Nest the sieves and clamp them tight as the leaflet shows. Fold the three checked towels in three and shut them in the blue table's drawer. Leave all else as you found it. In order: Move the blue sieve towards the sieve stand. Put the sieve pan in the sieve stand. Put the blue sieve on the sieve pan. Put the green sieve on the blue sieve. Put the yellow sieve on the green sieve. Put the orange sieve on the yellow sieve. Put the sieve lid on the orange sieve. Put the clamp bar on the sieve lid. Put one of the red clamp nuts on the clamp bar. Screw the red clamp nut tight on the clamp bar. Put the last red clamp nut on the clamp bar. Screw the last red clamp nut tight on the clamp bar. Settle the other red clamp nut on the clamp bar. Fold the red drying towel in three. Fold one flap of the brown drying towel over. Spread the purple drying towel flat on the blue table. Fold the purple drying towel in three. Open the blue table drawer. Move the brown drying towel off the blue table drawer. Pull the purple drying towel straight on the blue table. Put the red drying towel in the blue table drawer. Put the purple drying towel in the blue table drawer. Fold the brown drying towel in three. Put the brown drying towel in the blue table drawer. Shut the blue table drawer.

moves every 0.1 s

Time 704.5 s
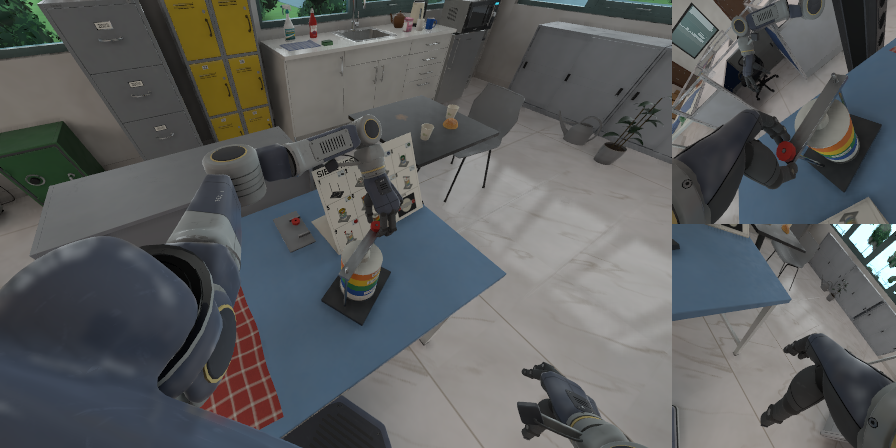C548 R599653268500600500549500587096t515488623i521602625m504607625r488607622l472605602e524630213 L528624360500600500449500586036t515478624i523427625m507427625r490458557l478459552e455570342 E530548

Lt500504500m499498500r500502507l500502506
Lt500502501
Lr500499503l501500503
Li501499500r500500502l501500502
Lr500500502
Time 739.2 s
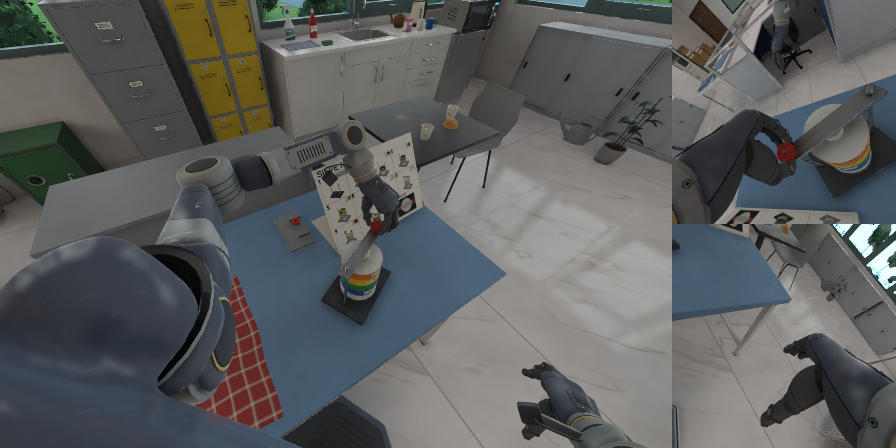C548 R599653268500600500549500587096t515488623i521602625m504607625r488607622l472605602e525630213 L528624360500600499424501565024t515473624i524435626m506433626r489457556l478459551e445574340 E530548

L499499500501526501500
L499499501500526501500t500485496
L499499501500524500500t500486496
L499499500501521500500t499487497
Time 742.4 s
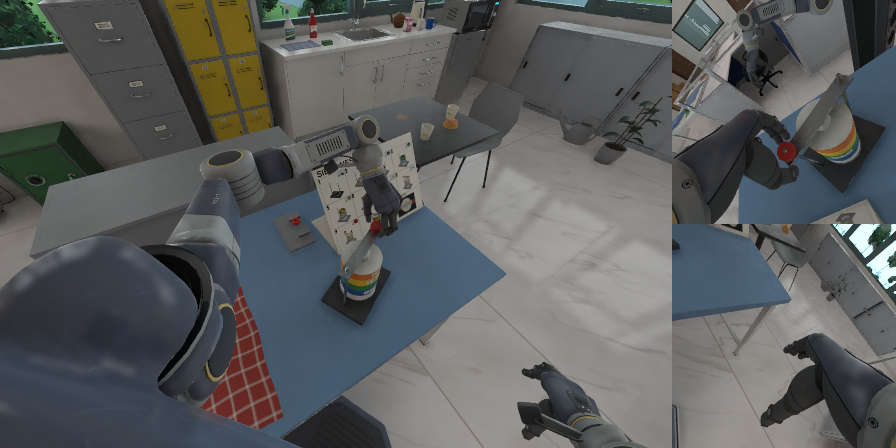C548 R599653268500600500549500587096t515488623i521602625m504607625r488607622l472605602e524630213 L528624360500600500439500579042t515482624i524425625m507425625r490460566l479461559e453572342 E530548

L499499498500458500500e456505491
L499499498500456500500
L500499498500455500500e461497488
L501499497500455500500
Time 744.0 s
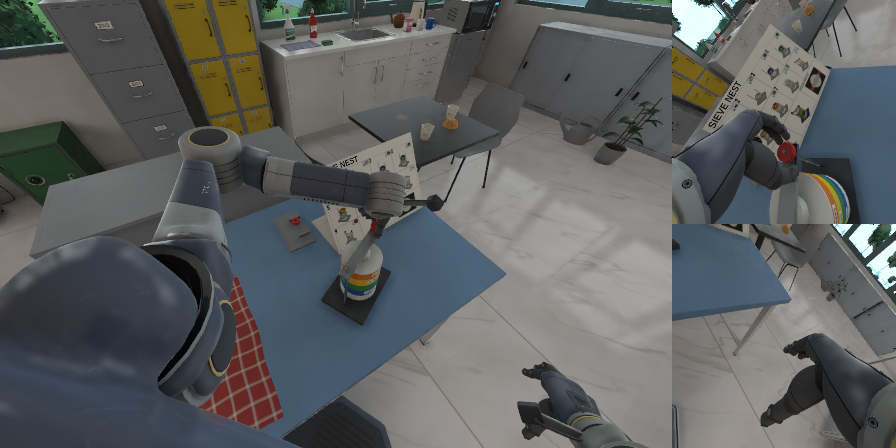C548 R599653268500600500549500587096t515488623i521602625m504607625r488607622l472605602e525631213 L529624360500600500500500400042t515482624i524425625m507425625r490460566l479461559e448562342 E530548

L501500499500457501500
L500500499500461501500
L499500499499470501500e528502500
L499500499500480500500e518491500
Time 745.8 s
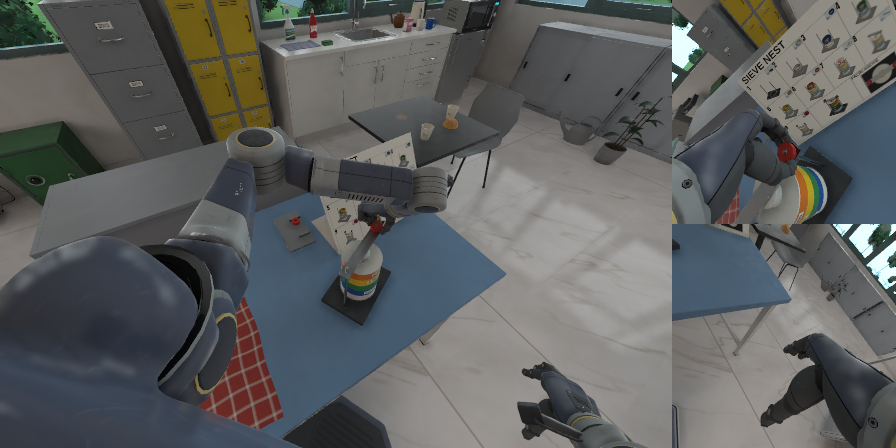C548 R599653268500600500549500587096t515488623i521602625m504607625r488607622l472605602e525630213 L529624360500600499555500416025t515473624i524433625m506432625r490460565l478461559e467563343 E530548

Lt501481495i499508498m499510497r500500497l501500497
Lt501483495i499508498r500500497
Lt501488497i499506499m500508498r500500497l501499498
Lr500500497l501499498
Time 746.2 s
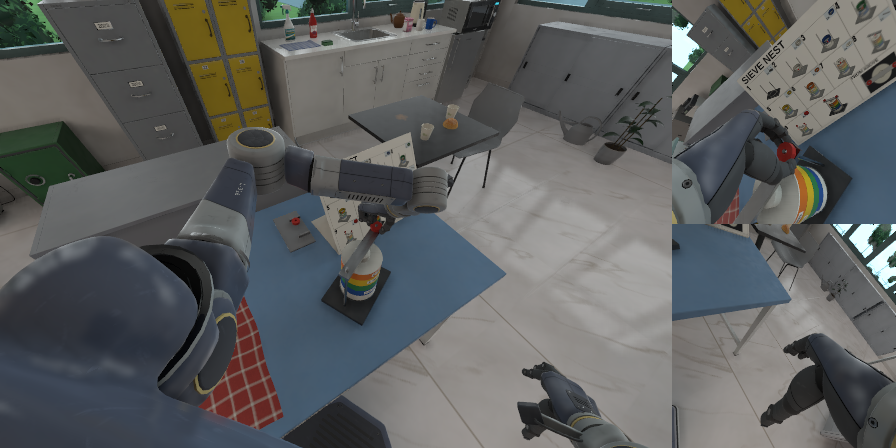C548 R599653268500600500549500587096t515488623i521602625m504607625r488607622l472605602e524630213 L529624360500600499555500416024t516472624i524433625m506432625r490460561l479460555e467563343 E530548

Lr500500497l500500498
Lt500488497r500500497l500500498
L500500499500501500500
L500500499500504500500r500499498l500499498
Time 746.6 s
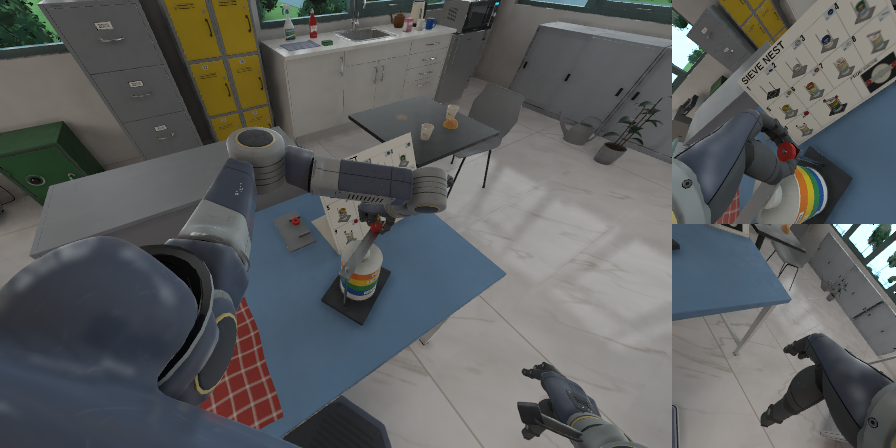C548 R599653268500600500549500587096t515488623i521602625m504607625r488607622l472605602e525630213 L529624360500600499554500416024t516472624i523433625m507432626r490460558l479460553e467563343 E530548

L500500499500509500500
L500500499500515500500e489494501
L499500498500520500500t500487496m499508497r499499499l500499499
L499499498500523500500t500488496
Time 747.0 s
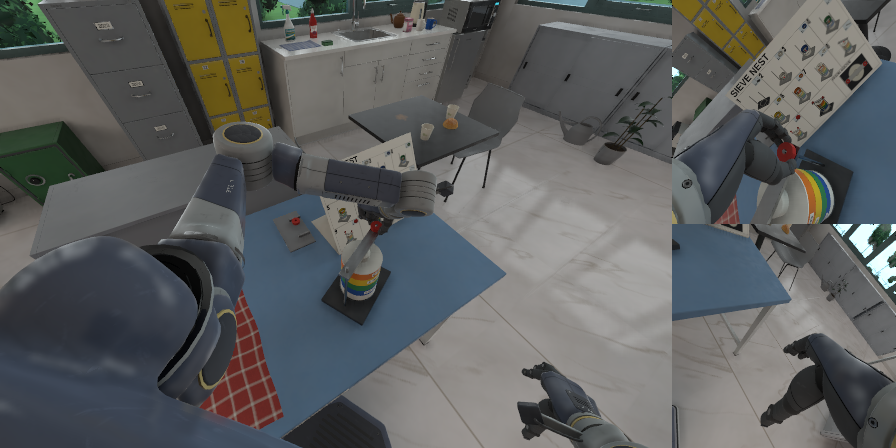C548 R599653268500600500549500587096t515488623i521602625m504607625r488607622l472605602e525631213 L529624360499600500532500405024t516472624i523433625m506432625r490459557l478459551e462560343 E530548

L499500498500525499500t500487496r500499499e475495499
L499500498500526499500t500488497r500499499
L499499498500526500500m500507498r500498499
L499499499500526500500t500486496i499507498m500508497e475494496
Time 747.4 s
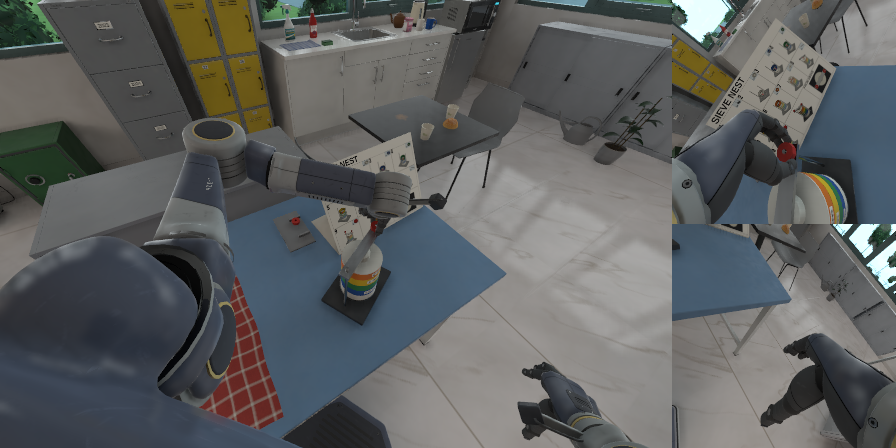C548 R599653268500600500549500587096t515488623i521602625m504607625r488607622l472605602e525631213 L529624360499600500493500400024t516472624i523433625m506433625r490457556l478458551e451559342 E530548

L499499499500526500500t500484496i499508498m500509497
L499499499500525499500t500482495i499509498m500510497
L499499499500525499500e475497493
L499499499500526500500
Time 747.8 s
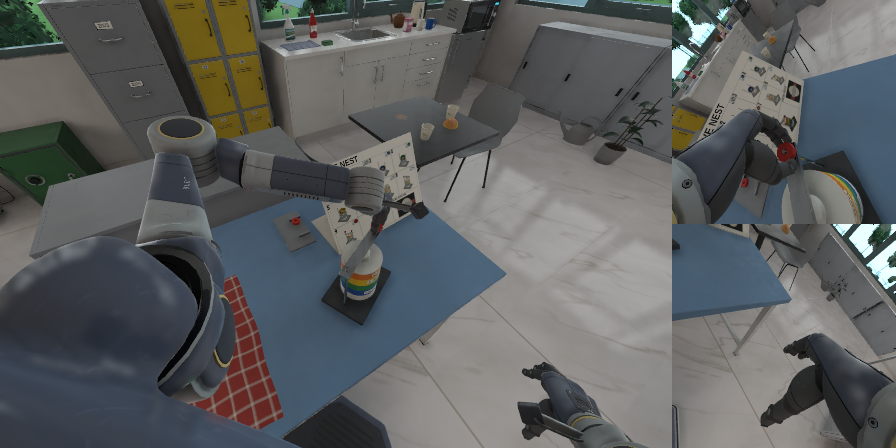C548 R599653268500600500549500587096t515488623i521602625m504607625r488607622l472605602e525630213 L528623360500600500456500410024t516472624i523434625m506433625r490457556l478458551e440556340 E530548

L499499499500526500500t499484496i499507498m500509497
L499500499500526500500t499483494i499508497m500510496
L499500499500524500500m500509496e484496494
L499499499500522500500t500483495
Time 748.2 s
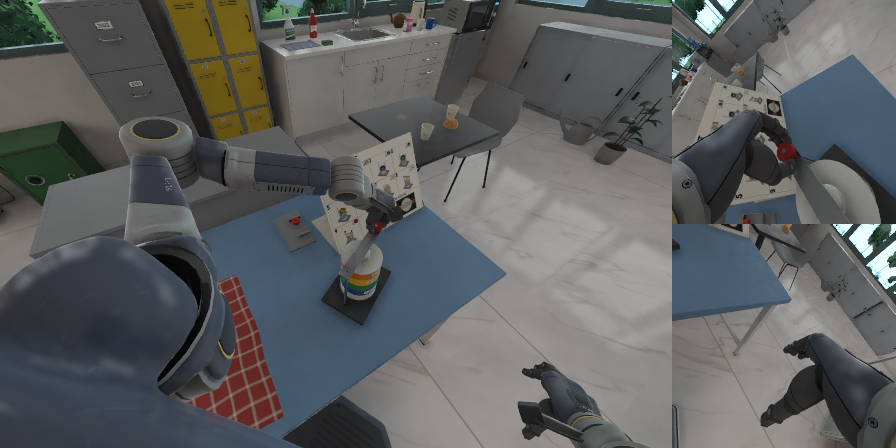C548 R599653268500600500549500587096t515488623i521602625m504607625r488607622l472605602e525631213 L528624359500600500426500433024t515472624i523434625m506432625r490457556l478458551e432556337 E530548

L499499500500517500500m500510496
L499499500500511499500
L499499500500506500500
hold
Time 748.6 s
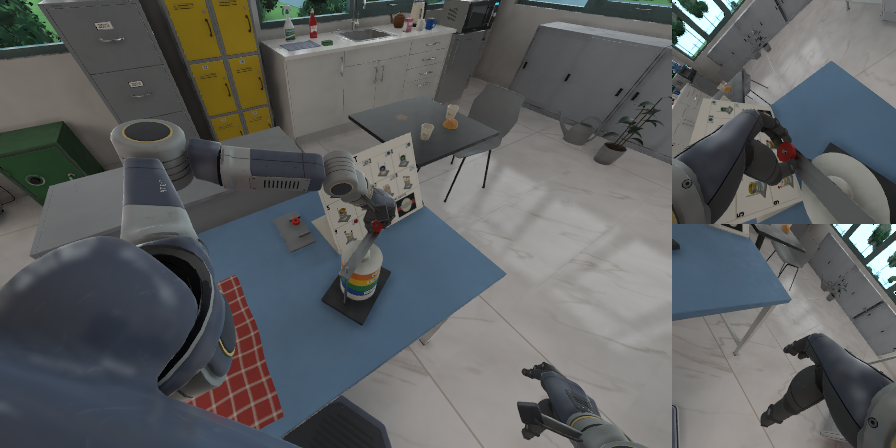C548 R599653268500600500549500587096t515488623i521602625m504607625r488607622l472605602e525630213 L528624360500600500417500445024t515472624i524434625m506433625r490457556l478458551e430556336 E530548

Lt499484495i499507498m500509497
Lt499482495i499508498m500510497
hold
L499499499500501500500
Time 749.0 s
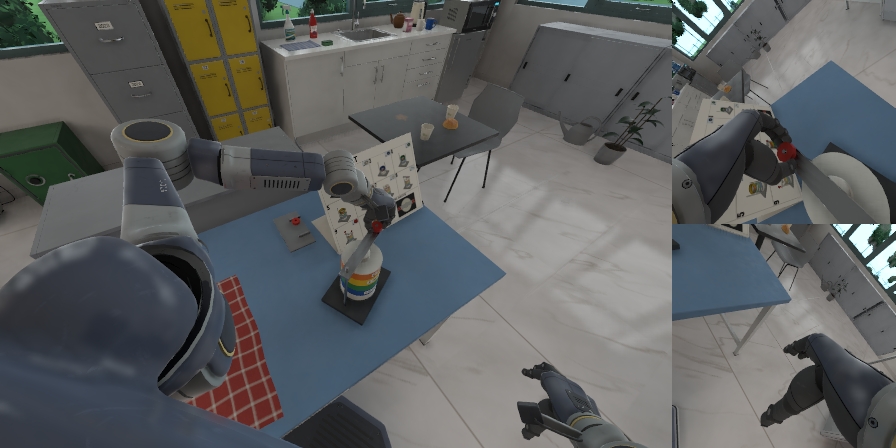C548 R599653268500600500549500587096t515488623i521602625m504607625r488607622l472605602e525631214 L528624360500600500417500445024t515472624i524434625m507433625r490457556l478458551e430556336 E530548

L499499499500504500500
L499499499500509500500
L499499499500514500500e498502499
L499499500500519500500
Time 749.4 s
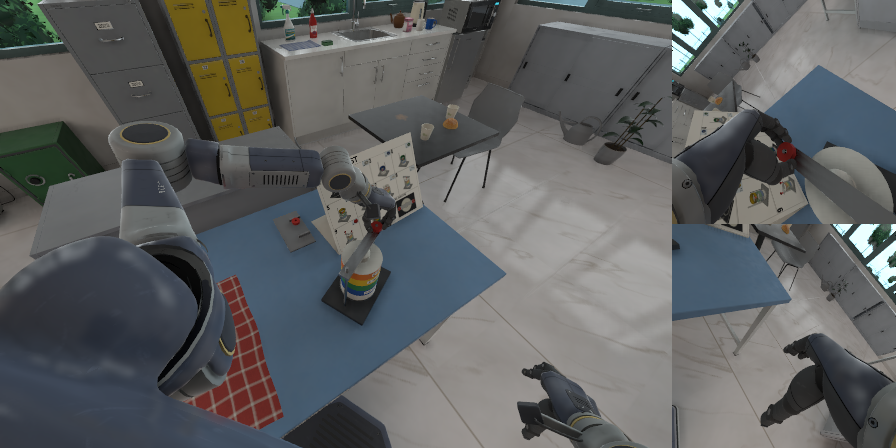C548 R599653268500600500549500587096t515488623i521602625m504607625r488607622l472605602e525631213 L528624359500600500410499456024t515472624i524434625m507432625r490457556l478458551e429556335 E530548

L499499500500523500500
L499499500500525499500
L499499500500525499500
L499499500500525500500
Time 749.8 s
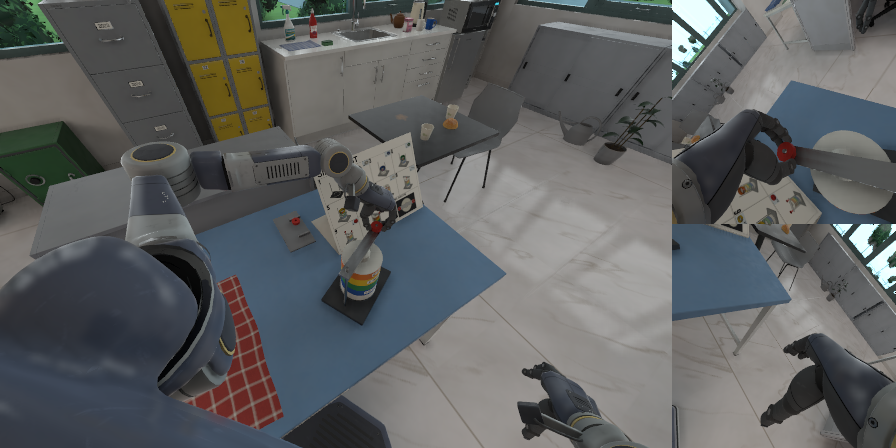C548 R599653268500600500549500587096t515488623i521602625m504607625r488607622l472605602e525631214 L528624360500600500401500489024t515471624i524433625m507432626r490457556l478458551e428565335 E530548

L500499500500525500500e511514504
L500499500500524500500
L500499500500522500500
L499499500500517500500
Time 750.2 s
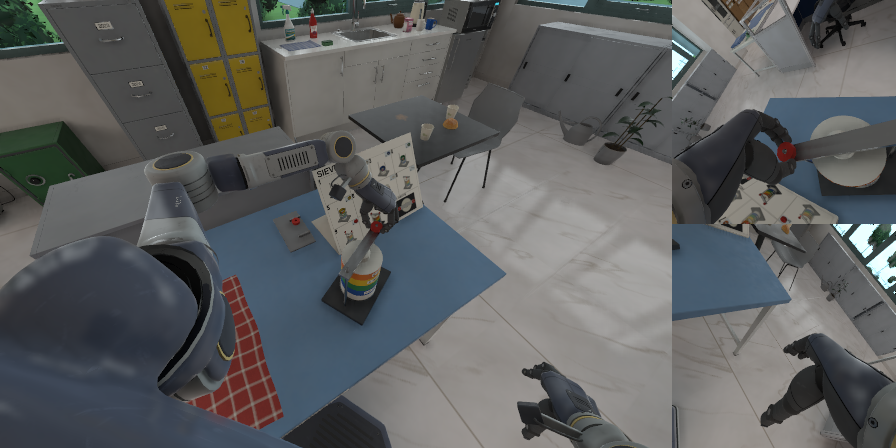C548 R599653268500600500549500587096t515488623i521602625m504607625r488607622l472605602e525631214 L528624360500600500404500527024t515471624i524433625m507432626r490457556l478458551e433570337 E530548

L500499500500511500500
L500499499500506500500
hold
L500499499500501500500
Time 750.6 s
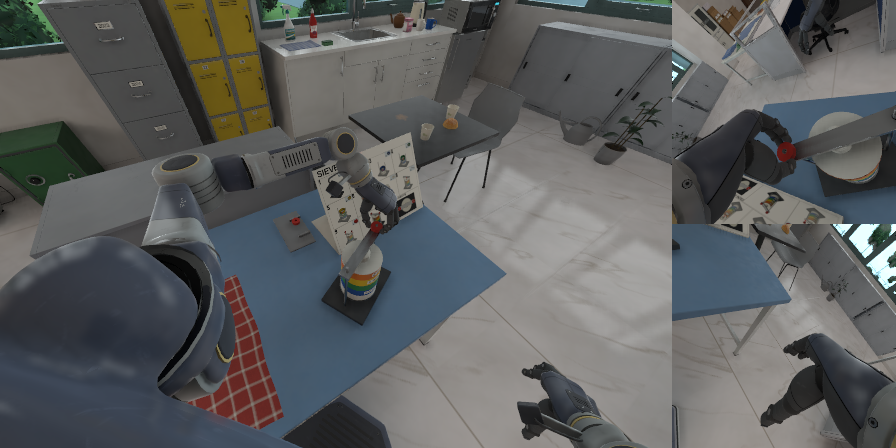C548 R599653268500600500549500587096t515488623i521602625m504607625r488607622l472605602e525630213 L528624360500600500406500535024t515471624i524433625m507432626r490457556l478458551e436571338 E530548

Lt499489497i499506499m499508497
hold
L500499500500501500500
L500500500500504500500
L500500500500509500500t500487496e508498503
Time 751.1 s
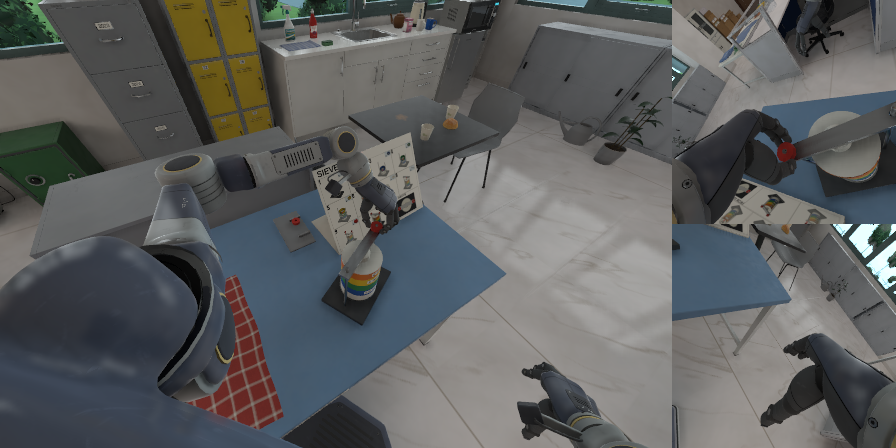C548 R599653268500600500549500587096t515488623i521602625m504607625r488607622l472605602e525631214 L528624360500600499408500539024t515472624i524433625m506432625r490457556l478458551e437572338 E530548

L500499500500514500500t500485496i499507498m500509497
L500499500501519500500t500484495i499508498m500510496
L500500500500523500500t499483495m500511496
L500499500500525500500
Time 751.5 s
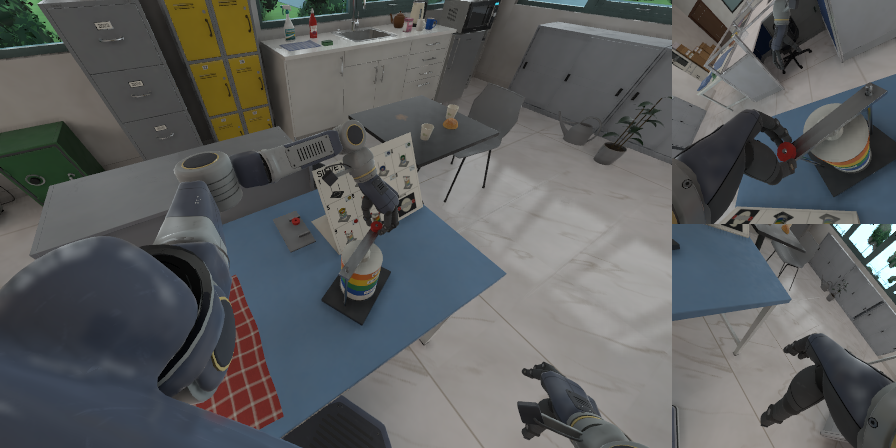C548 R599653268500600500549500587096t515488623i521602625m504607625r488607622l472605602e525631213 L528624360500600499420500561024t516471624i524433625m506432625r490457556l478458551e443572340 E530548

L500499500500525500500e527495506
L500499500500525500500
L500499500501525500500
L500499500501524500500
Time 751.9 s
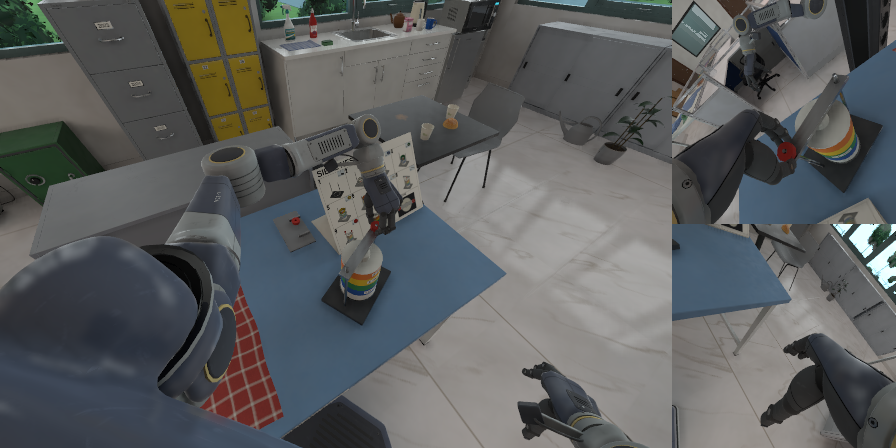C548 R599653268500600500549500587096t515488623i521602625m504607625r488607622l472605602e525631213 L528624360500600500448501585024t516471624i524433625m507432625r490457556l478458551e455570342 E530548

L500499500500522500500
L500499500500517501500
L500499499500511501500
L500499499500506500500
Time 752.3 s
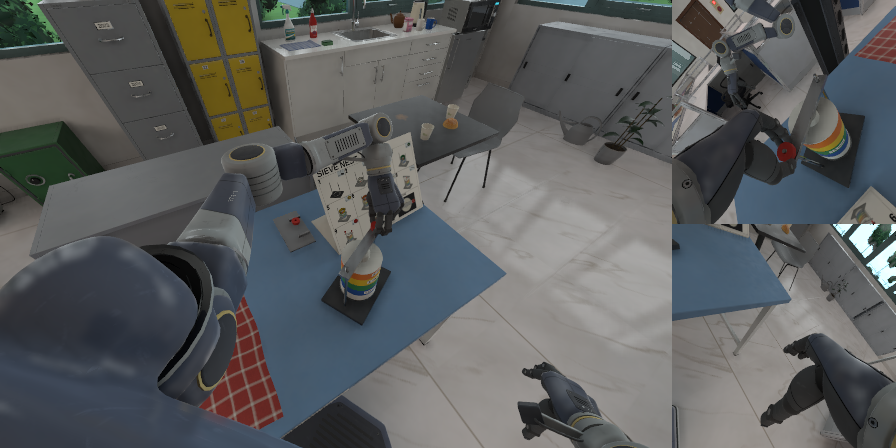C548 R599653268500600500549500587096t515488623i521602625m504607625r488607622l472605602e525631213 L528624360500600499472501596024t515471624i524433625m507432625r490457556l478458551e463570343 E530548

hold
L500499499501501500500t499486496m499510496
Lt499484495
hold
Lt500492498i499504499m500505498
Lt501500500i500501500m501500500
Lt500502500i500499500m500499500
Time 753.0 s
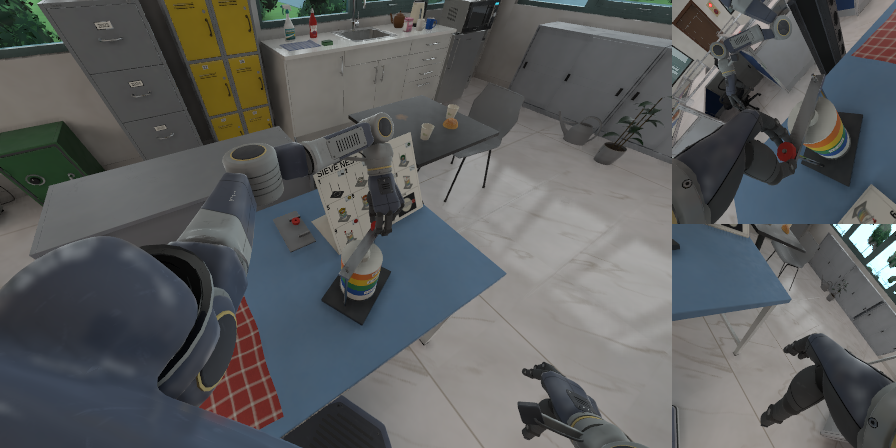C548 R599653268500600500549500587096t515488623i521602625m504607625r488607622l472605602e525631213 L528624360500600500473500596026t516473624i524432626m506431626r490457556l478458551e464569343 E530548

Lt500503500i500497500m500498500
Lt499503500i500496500m500497500
Lt499507500i500493500m500493500r500501502l500501501
Lm500495500r500504504l500500503
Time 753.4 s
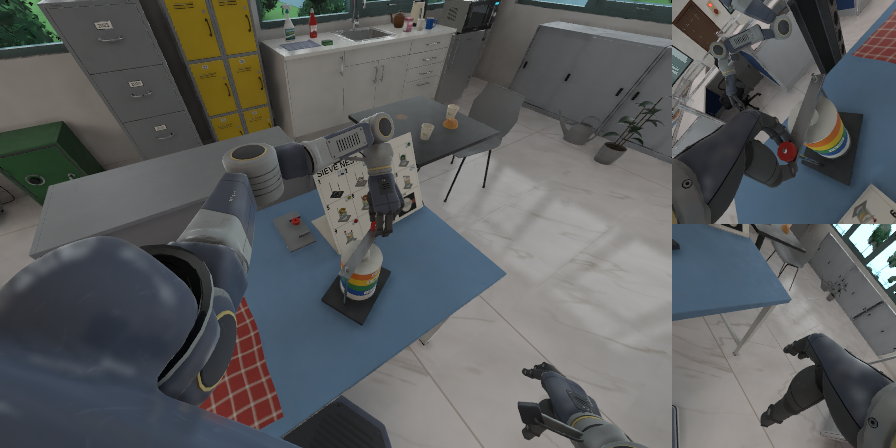C548 R599653268500600500549500587096t515488623i521602625m504607625r488607622l472605602e525631213 L528624360500600500473500596034t515477624i524428626m506427626r490457556l478458551e464569343 E530548

Lt500505500r500501505l500501503
Lr500501503l501502506
Lr500499504
hold
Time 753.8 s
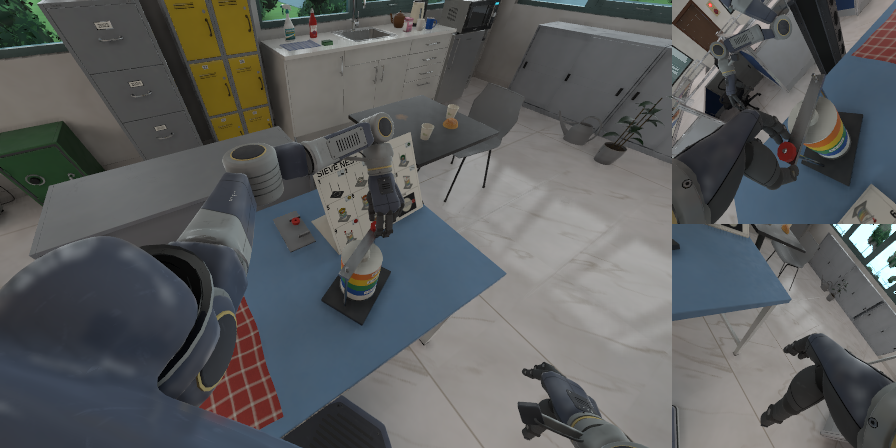C548 R599653268500600500549500587096t515488623i521602625m504607625r488607622l472605602e525631213 L528623360500600500473500596042t515481624i524424626m506424626r490459563l479461558e464569343 E530548

Lr500500503l500500502
hold
Lr500500502
Lr500501501
L499500499500498500500r500501501e499498500
L499500499500493500500e493498500
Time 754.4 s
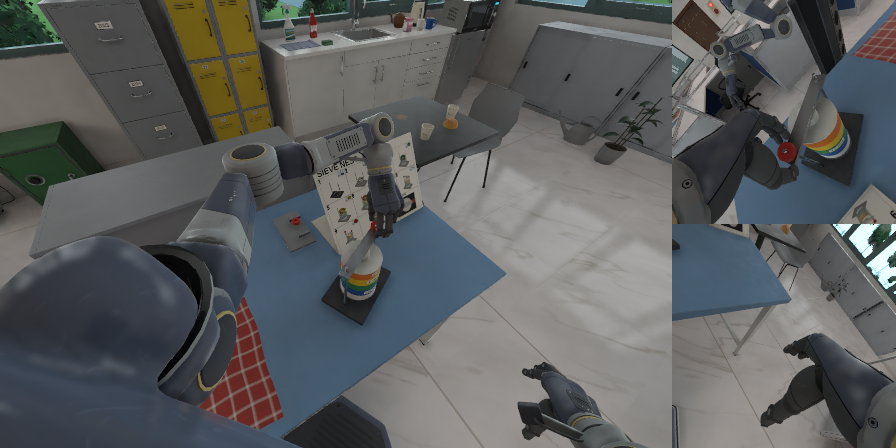C548 R599653268500600500549500587096t515488623i521602625m504607625r488607622l472605602e525630213 L528624360500600500473500596042t515481624i524424626m506424626r490460565l478461559e463569343 E530548

L500499499500484500500
L499499498500474500500
L499499498500465500500e462506496
L499499498500459500500
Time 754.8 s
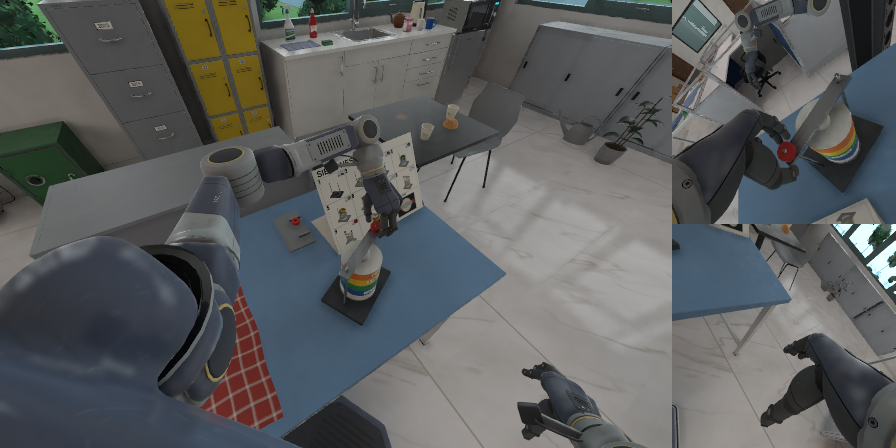C548 R599653268500600500549500587096t515488623i521602625m504607625r488607622l472605602e524630213 L528624360499600500440500580042t515481624i524424626m506424626r490460566l478461559e452571342 E530548

L499499498500456500500e455502490
L500499498500454500500
L500499498500454500500e462491488
L501499498501455499500
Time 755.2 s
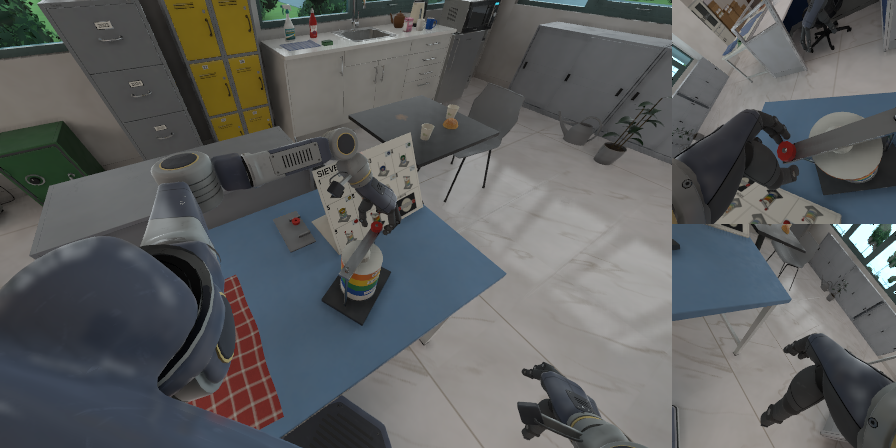C548 R599653268500600500549500587096t515488623i521602625m504607625r488607622l472605602e525630213 L528624360499600500403499524042t515481624i524424626m506424626r490460566l478461559e434570337 E530548

L501499498501459499500e481468494
L501498498500464500500
L501499498500466500500e501459499
L502499497500468499500e505472500
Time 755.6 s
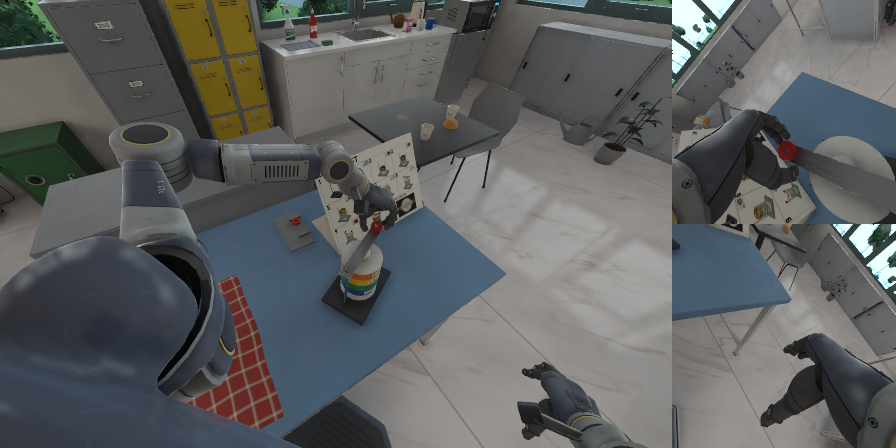C548 R599653268500600500549500587096t515488623i521602625m504607625r488607622l472605602e525631213 L528624360499600500405499468042t515481624i524424626m506424626r490460566l478461559e429554335 E530548

L502499497499469499500e506490502
L501499498499468500500
L501499499500464500500
L501499500501459500500
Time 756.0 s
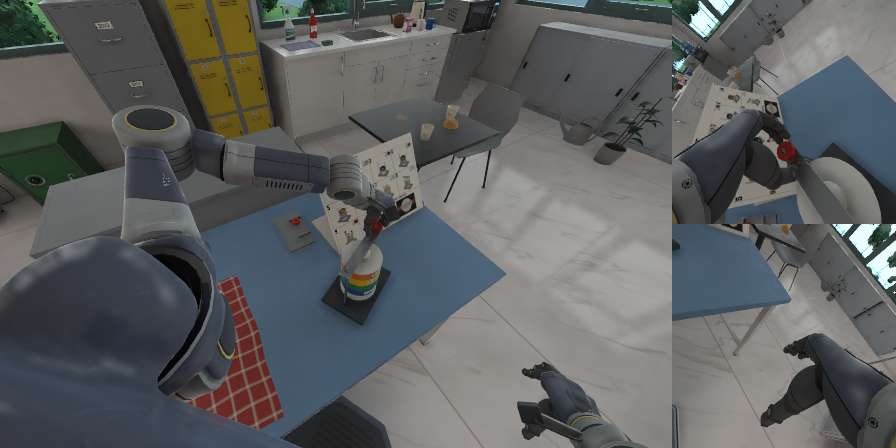C548 R599653268500600500549500587096t515488623i521602625m504607625r488607622l472605602e525631213 L528624359499600499431499427042t515481624i524424626m506424626r490460566l478461559e434551337 E530548

L502498500501456500500e534505512
L502499500500455500500
L502499500500454500500e547504510
L501499499500453501500
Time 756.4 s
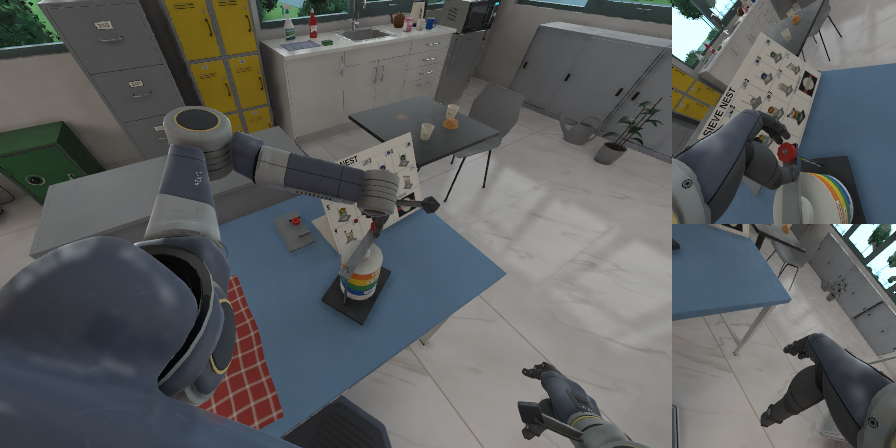C548 R599653268500600500549500587096t515488623i521602625m504607625r488607622l472605602e525631213 L529623360501600499491499400042t515481624i524424626m506424626r490460566l478461559e449553342 E530548

L500499499500456501500
L500500499500461501500e539510502
L500500499500469501500
L500500499500480500500
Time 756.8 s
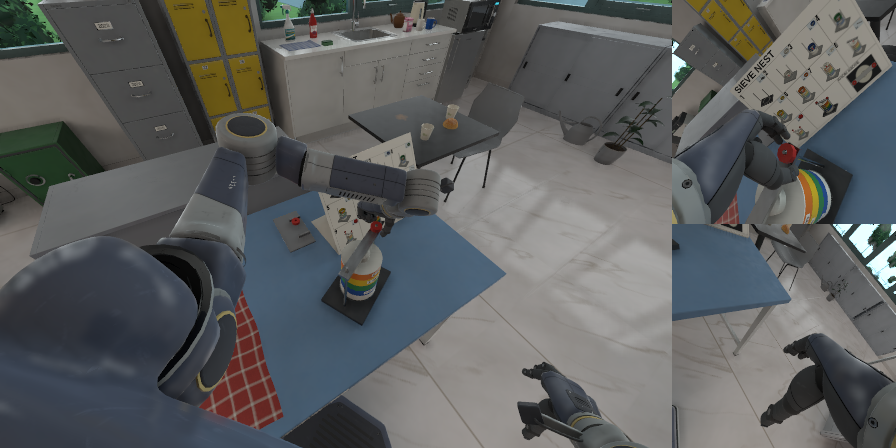C548 R599653268500600500549500587096t515488623i521602625m504607625r488607622l472605602e524630213 L529623360500600500547500412042t515481624i524424626m506424626r490460566l478461559e465558343 E530548

L499500498500489500500
hold
L500499499
hold
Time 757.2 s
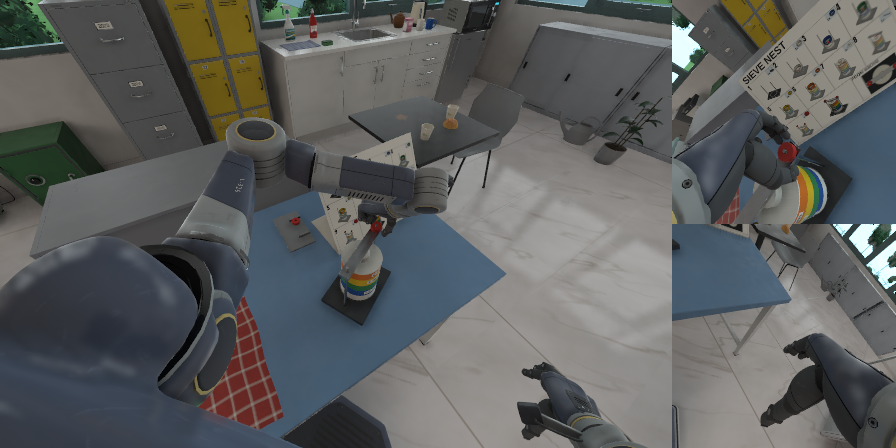C548 R599653268500600500549500587096t515488623i521602625m504607625r488607622l472605602e524630213 L529624360500600500555500417042t515481624i524424626m506424626r490460566l478461559e468559343 E530548

hold
Lt500492500i500509499m500509499
Lt500498500i500502499m500502499
Lt500492499i499505499m500504499r500500499l501500499
Lt500497500i500504500m500505500r500500501l501500500
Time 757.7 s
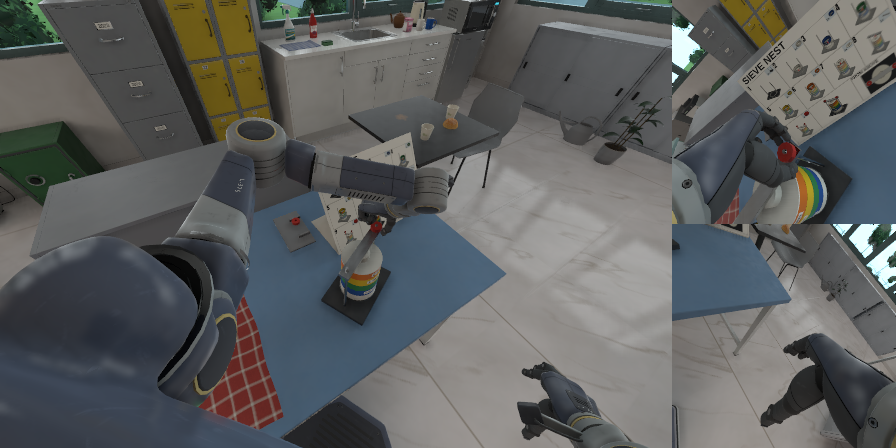C548 R599653268500600500549500587096t515488623i521602625m504607625r488607622l472605602e524630213 L529624360500600500555500416033t515477624i524429625m506428625r490460566l479461559e468559343 E530548

Li500503501m500504501r500500501
Lt500498501i500503501m500499501l500500501
Lt500497500i500504500m500498500
Li500502499m500504499r500500499
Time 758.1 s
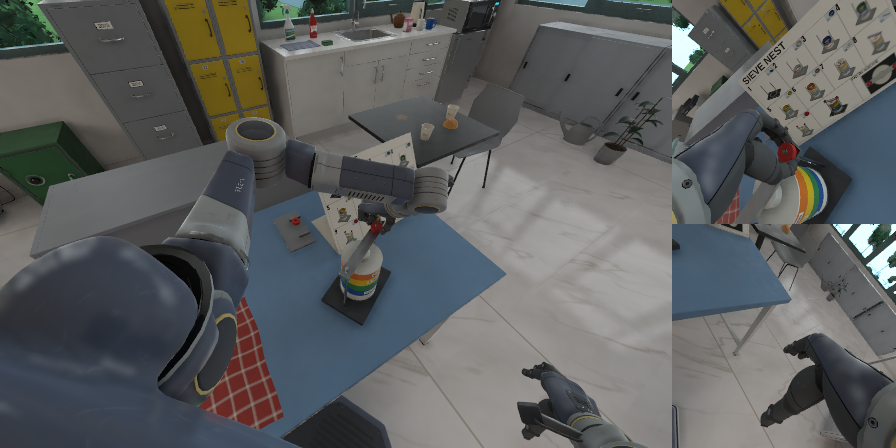C548 R599653268500600500549500587096t515488623i521602625m504607625r488607622l472605602e525630213 L529623360500600500555500416027t515473625i524433626m506429626r490460566l479461560e468559343 E530548

Lt500492498i499504499m500507498r500500497l500500498
Lt501487496i499507498m500509497
Lr500500497l501500497
Lt501487496i499508498m500509497r500500497
Lm500508498r500500497l501500498
Lr500500497l500500498
Lt501487497r500500497l500500498
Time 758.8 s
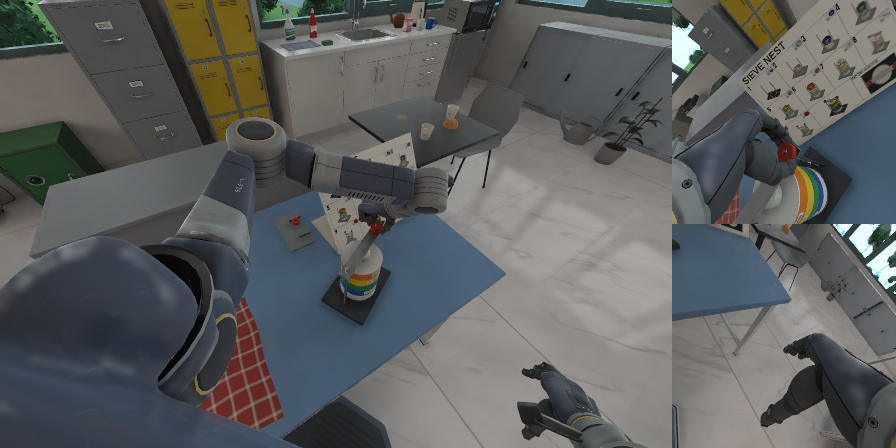C548 R599653268500600500549500587096t515488623i521602625m504607625r488607622l472605602e525630213 L529624360500600500555500416024t515472624i524434625m507432625r490460561l479461555e468559343 E530548

L500499499500501500500
L500499499500504500500r500499497l500499498
L500499498500509500500
L500499498500514500500e490493500
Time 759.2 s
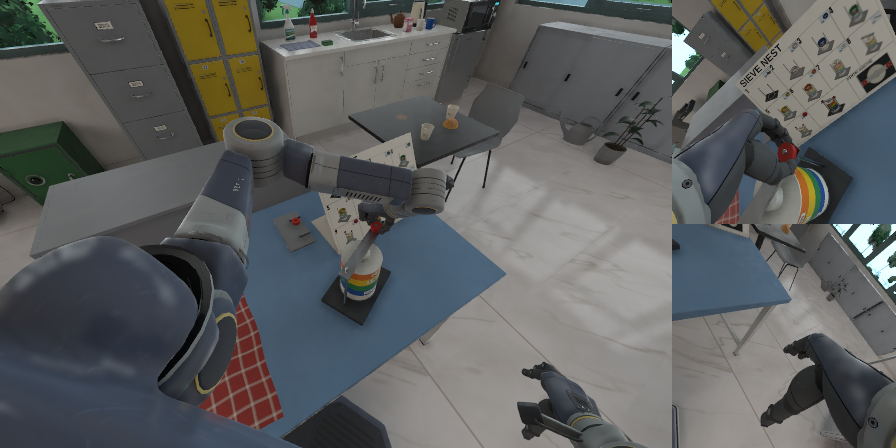C548 R599653268500600500549500587096t515488623i521602625m504607625r488607622l472605602e524630213 L529624360500600500549500413024t515472624i524434625m507432626r491460558l479460553e466558343 E530548

L500499498500520500500i499507498r499499499l500499498
L499499498500524500500
L499499498500525499500r500499499e476494499
L499499499500526499500r500498499
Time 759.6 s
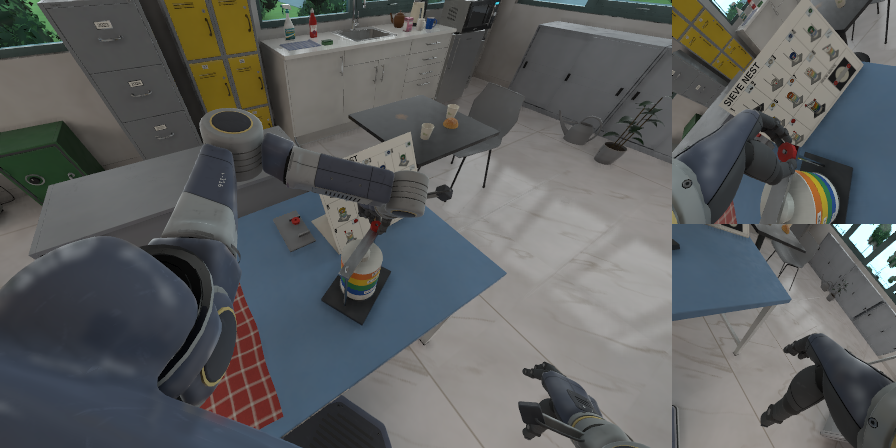C548 R599653268500600500549500587096t515488623i521602625m504607625r488607622l472605602e525631213 L528623360500600500518500402024t516472624i524434625m507432626r490459556l478459551e457555343 E530548

L499499498500526500500
L499499498500526500500e475495496
L500499499500526500500
L499499499500525500500t500484495i498508498m499509497
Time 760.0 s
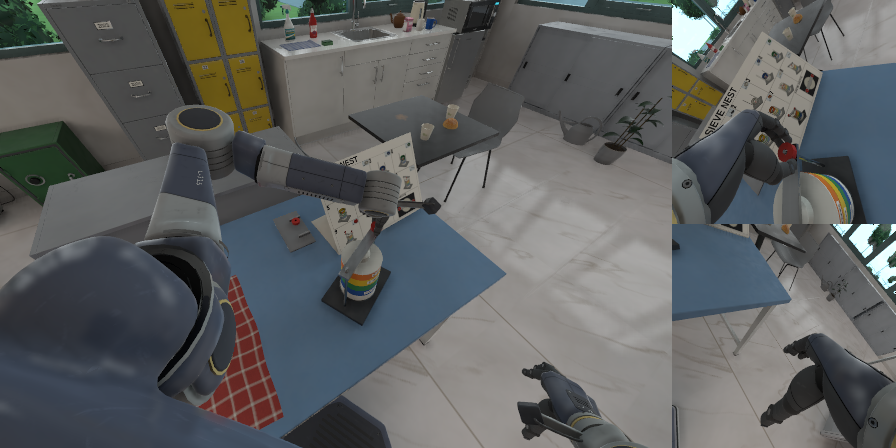C548 R599653268500600500549500587096t515488623i521602625m504607625r488607622l472605602e525630213 L528624360499600500478500402024t516472624i524434625m507432626r490457556l478459551e446553341 E530548

L499499499500525500500t500487496i499507498m499508497l500499500e475499494
L499499499500526499500
L499499499500526499500t500485496i499508498m500508497e477495492
L499499499500526500500t500483495i498509498m500509497
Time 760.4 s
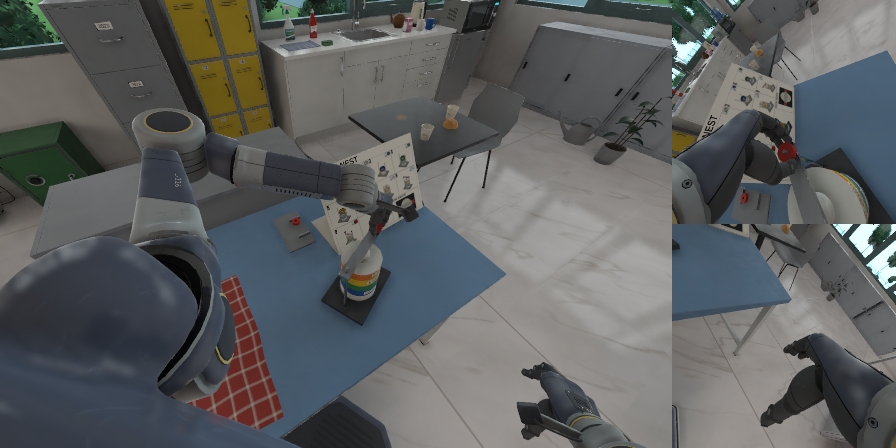C548 R599653268500600500549500587096t515488623i521602625m504607625r488607622l472605602e525630213 L528624359500600500443500418024t516472624i524434625m506433625r490457556l478458551e436552338 E530548

L499499499500524500500t500481494m500510496
L499499499500522500500
L499499499500517500500i499510497
L499499499500511500500
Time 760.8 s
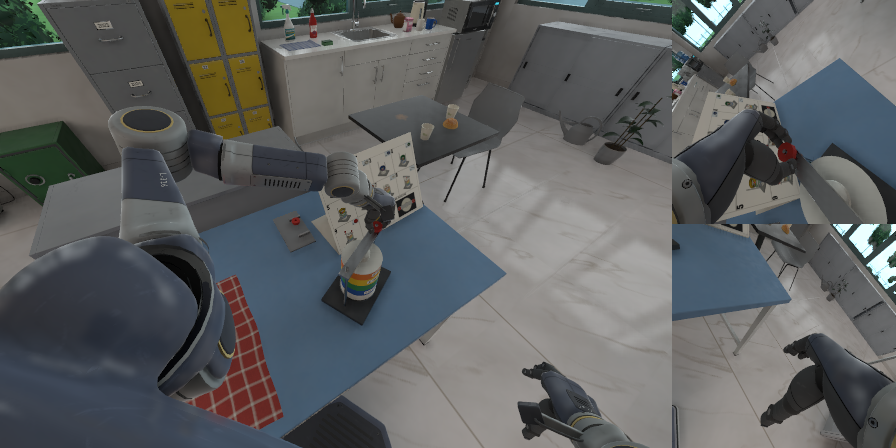C548 R599653268500600500549500587096t515488623i521602625m504607625r488607622l472605602e525631213 L528623359500600500420500440023t516472624i524434625m505433625r490457556l478458551e431551336 E530548

L499499499500506500500t499484495i499509497m501509497
Lt499486496i499507498m501508498
Lt499483495i498508498m500509497
L500499499t499485496m500508497
Lt498488496i499507498
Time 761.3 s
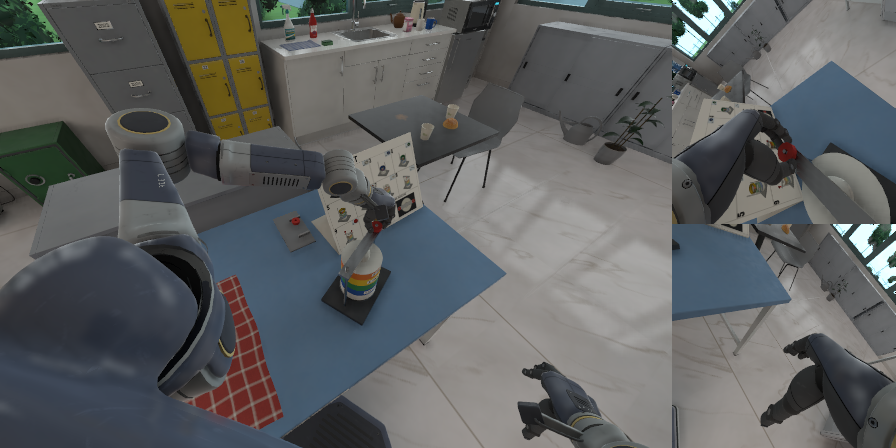C548 R599653268500600500549500587096t515488623i521602625m504607625r488607622l472605602e525631213 L528623360500600500417500444024t516472624i524434625m506432626r490457556l478458551e430552336 E530548

L500499499500502500500i499507498
L499499499500504500500e501499500
L499499499500509500500t499487497m500507498e497500499
L499499499500514500500t499486496
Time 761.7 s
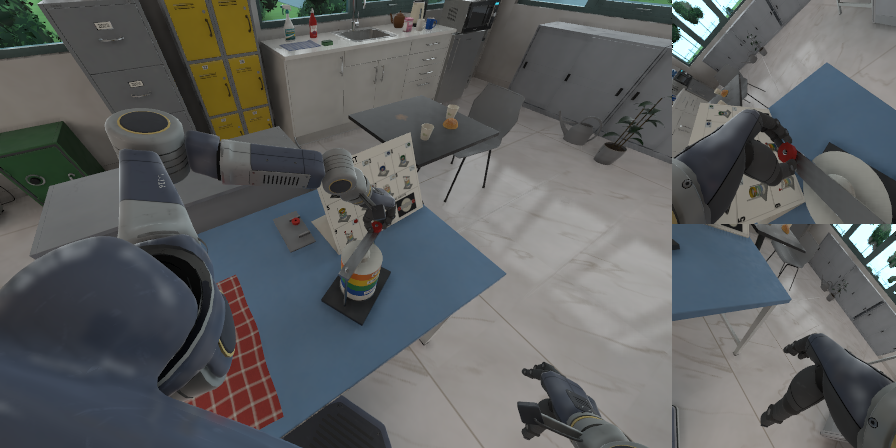C548 R599653268500600500549500587096t515488623i521602625m504607625r488607622l472605602e525630213 L528624360500600500413500450024t515473624i524435625m506433625r490457556l478458551e430552336 E530548

L499499499500519500500t500484496i499507498m500508497
L499499499500523500500t500482495i498509498m500510497
L499499499500525500500t500481494
L499499499500525500500i498509497m499510496
